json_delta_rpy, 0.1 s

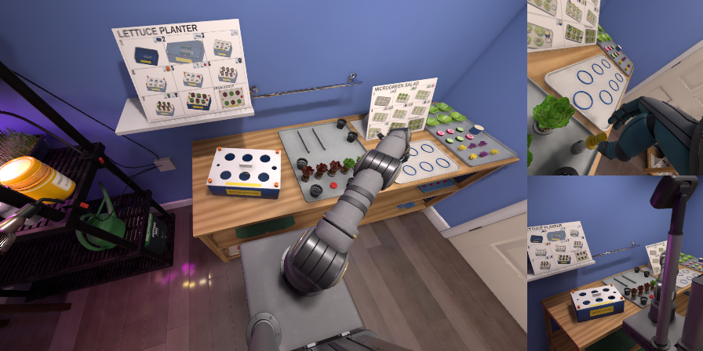R 375 -560 882, 0 0 -100, -8 -100 0, 30, tips 13 18 104, 20 60 106, 6 60 105. Base. Head -13 55. Camera 10 141 1517, 56 -13 -82, -23 -97 0

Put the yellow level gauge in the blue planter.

{"arm": {"position": {"x": 0.1, "y": 0.8, "z": -2.3}}}
